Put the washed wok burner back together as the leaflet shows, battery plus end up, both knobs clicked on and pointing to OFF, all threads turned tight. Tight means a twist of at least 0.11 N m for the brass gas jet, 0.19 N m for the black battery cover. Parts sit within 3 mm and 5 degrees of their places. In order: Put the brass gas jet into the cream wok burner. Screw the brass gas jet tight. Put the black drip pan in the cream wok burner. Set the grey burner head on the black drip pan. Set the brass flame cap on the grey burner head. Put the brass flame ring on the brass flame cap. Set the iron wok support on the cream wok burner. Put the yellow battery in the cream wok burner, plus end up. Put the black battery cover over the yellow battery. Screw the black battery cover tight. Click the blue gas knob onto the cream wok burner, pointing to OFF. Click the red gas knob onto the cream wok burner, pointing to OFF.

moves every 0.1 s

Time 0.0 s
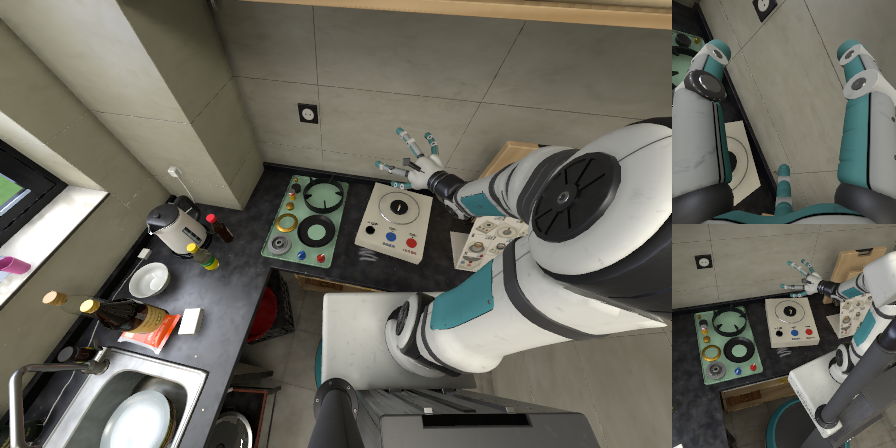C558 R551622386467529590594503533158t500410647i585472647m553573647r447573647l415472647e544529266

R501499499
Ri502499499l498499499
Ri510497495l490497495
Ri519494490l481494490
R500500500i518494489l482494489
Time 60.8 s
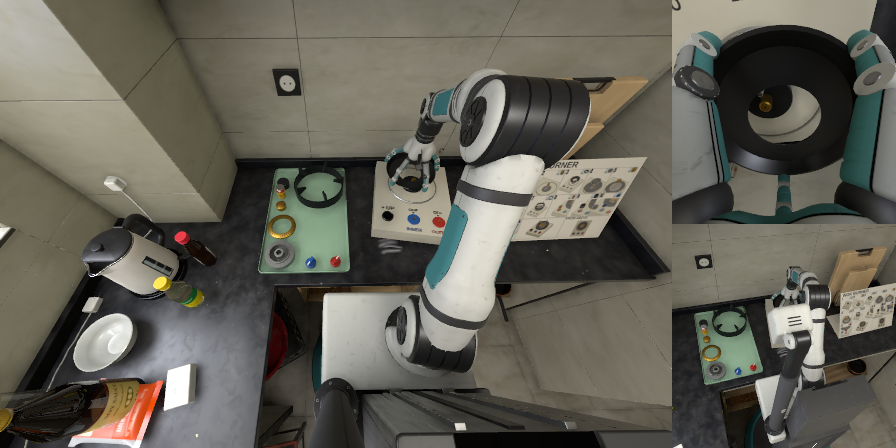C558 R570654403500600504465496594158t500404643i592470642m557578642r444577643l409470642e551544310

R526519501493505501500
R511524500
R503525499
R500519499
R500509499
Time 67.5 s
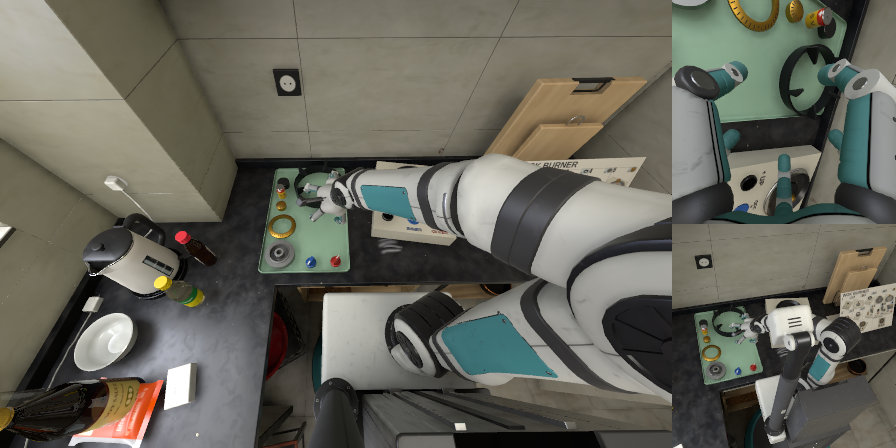C558 R488642357473582550569481570120t500431647i564480647m539554647r461555647l436479647e546529256

R454520466483514513500
R455522466482515511500
R456523465483515509500r499500500
R459524465483514507500
R463524465484514506500
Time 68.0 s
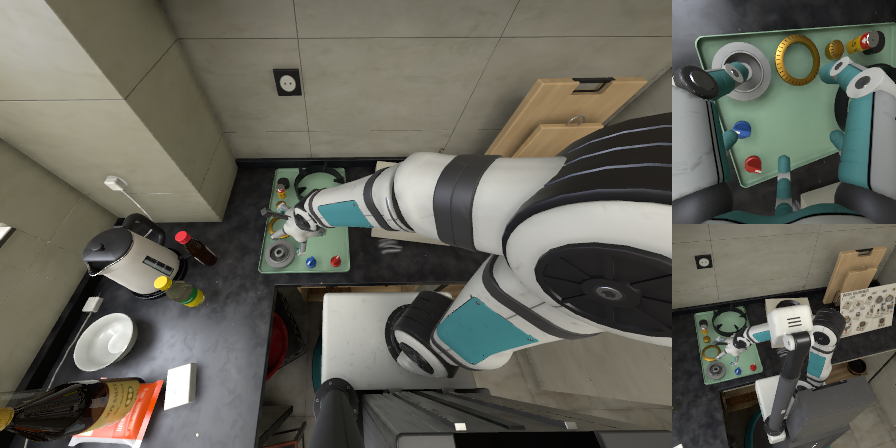C558 R464654338468589532587514548121t500431646i565479646m540555647r460556647l435479646e538529267

R472520471487512504500
R481514479491508502500
R491507488495504501500
hold
hold
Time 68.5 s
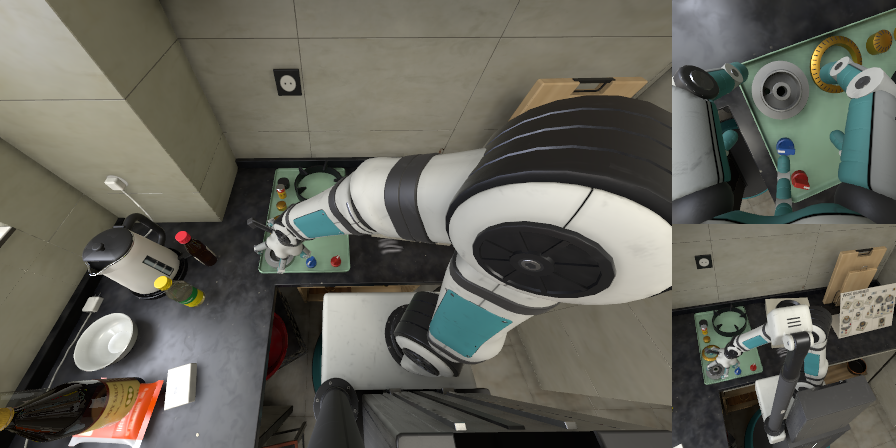C558 R455661329469592524592523533121t500431646i565479646m540556647r459555647l435479646e531530271

R501500500
R500500500500498500500t500502500i498500500m499499500r501499500l502501500
R499501501503489497500t500503500i496501500m498497500r502498500l504501500
R499502502506480493500t500511500i485505500m491488500r509488500l515505500
R498503502507472490500t500502500i498500500m499498500r501498500l501500500
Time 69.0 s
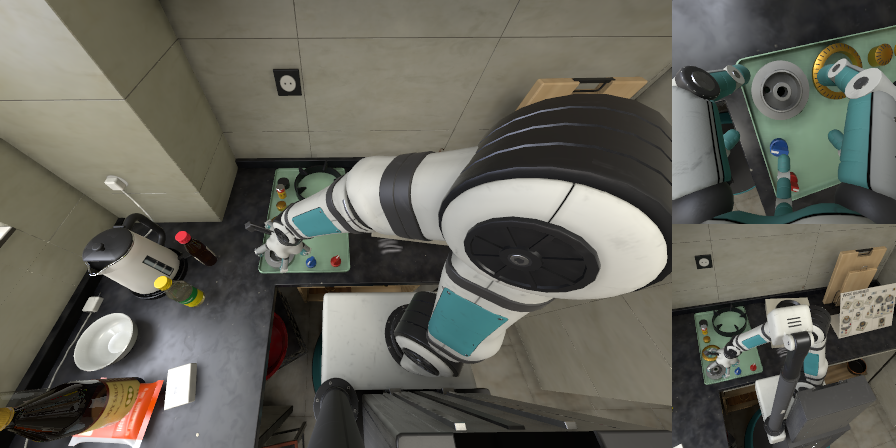C558 R454662329469592523586516548112t500436646i560481646m537551647r462552647l440480646e530530272

R497503502507467488500
R497504503508464487500i506498500l494498500
R497504503508462488500
R497504503507462488500m501501500
R497504502506462488500
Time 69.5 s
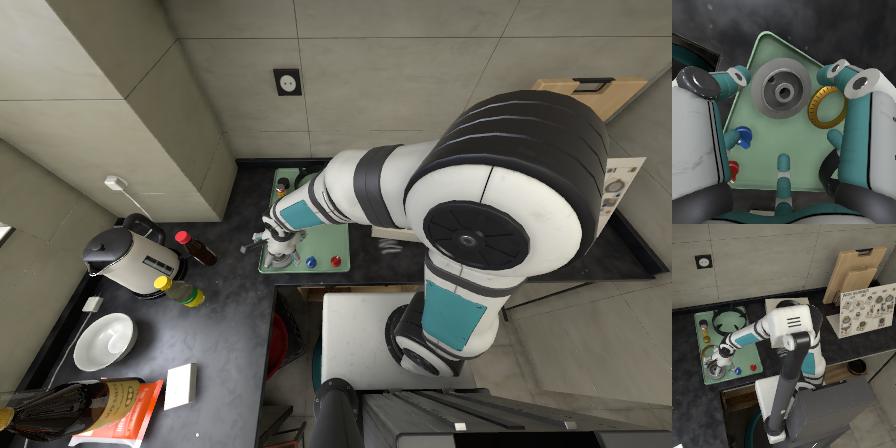C558 R453664330476595519544493590114t500435646i562480646m538552647r461552647l438480646e524532276

R497505502505462489500
R497505502505462490500
R497505503504462490500
R497505503503461490500
R497506502503461490500
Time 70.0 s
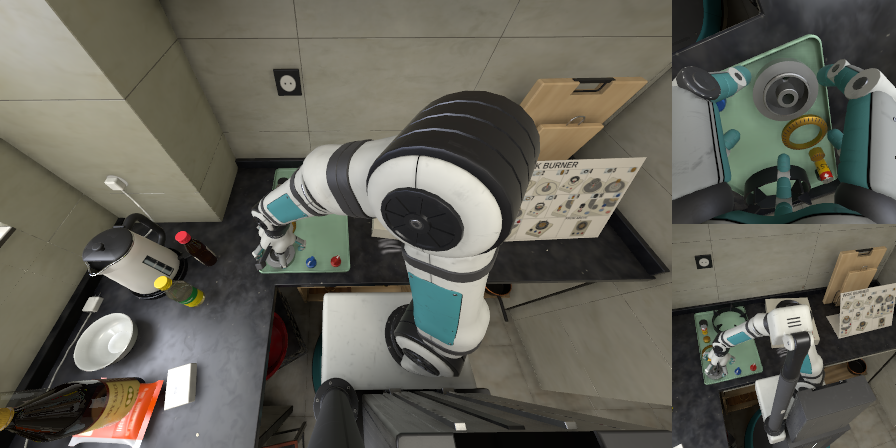C558 R451668332486598513464483592114t500435646i562480646m538553647r461552647l438480646e518534281

R497507502503461491500
R496507502502461492500
R497507502501461492500
R497508502500461492500
R497509503499461493500
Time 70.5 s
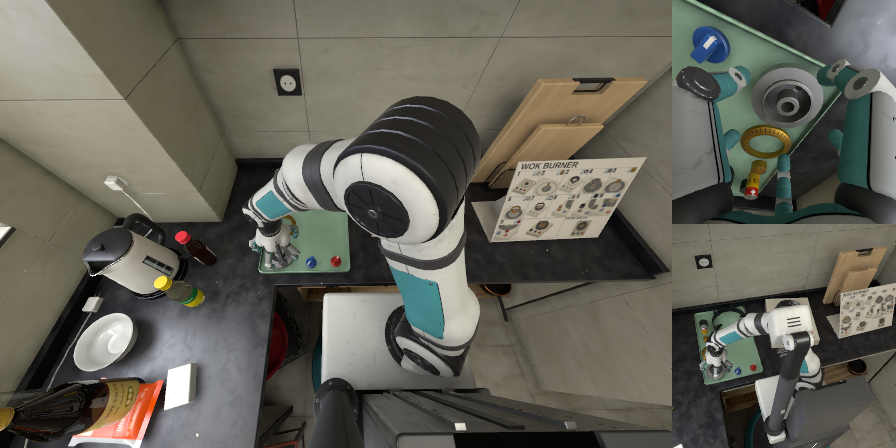C558 R449672333494600508410491542114t500435646i562480646m538553647r461552647l438480646e511538286

R497511502499461493500
R497513502499462494500
R497517502498468495500
R499521501498477496500
R500519500499487498500
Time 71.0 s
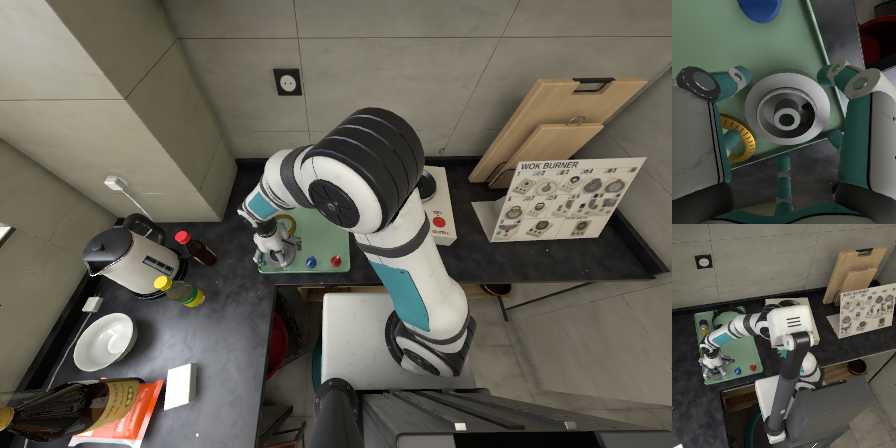C558 R447681334502600503402502482114t500435646i562480646m538553647r461552647l438480646e503544291

R500513500
R501506499
hold
R501500499r500501500
hold
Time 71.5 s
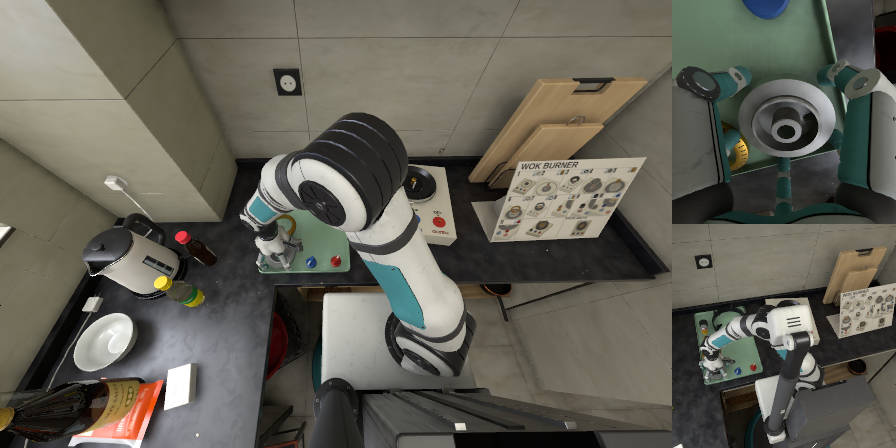C558 R447685334502600503403503478114t500435646i562480646m538553647r461553647l438480646e501546293

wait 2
Rt500504500i496501500m498498500r502498500l504501500
Rt500505500i495502500m497496500r503496500l505502500
Ri495502500l505502500
Ri495502500m497496500r503496500l505502500
Rt500501500i499500500m500501500r503496500l505502500
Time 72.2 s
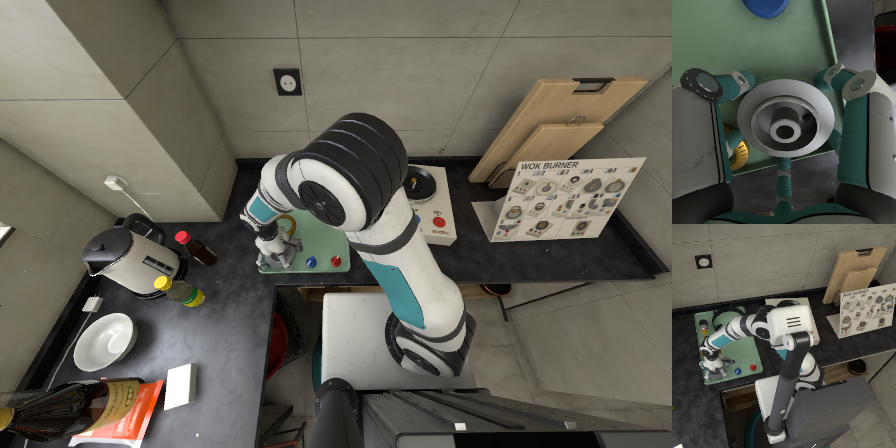C558 R447685334502600503402502478105t500440646i557481646m536550647r465548647l444482646e501546293

Rt500503500m501501500r503496500l505502500
Rt500505500i501500500r500501500l500500501
Rt500505500r499501500l499500500
Ri493502500m496495500r504494500l507502500
Rt500512499i481506498m488484498r513482497l520506497
Rt500521496i470510494m481473494r520472492l530510492
Rt500523495i467511492m479472493r521471491l532511491
R501495499
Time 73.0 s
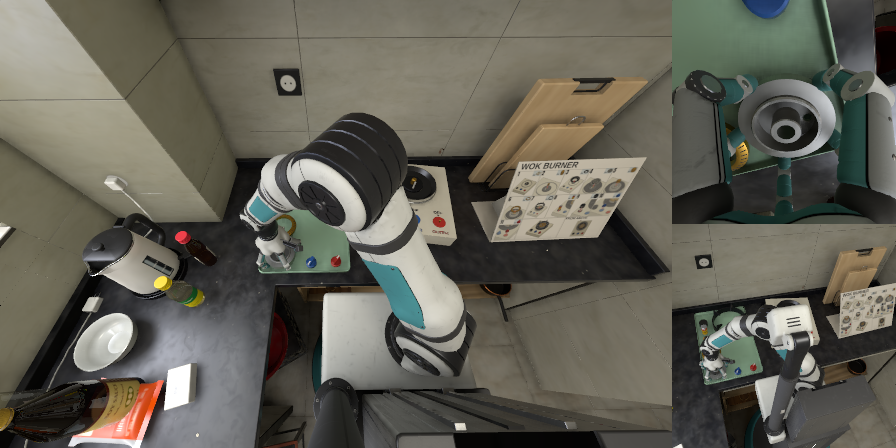C558 R447685334502600503402503478100t500444646i556482646m536548647r466547646l448482646e501546293

R501489499
R504482504502498502500
R510478513503494504500
R520474523505493507500
R529472532508495509500
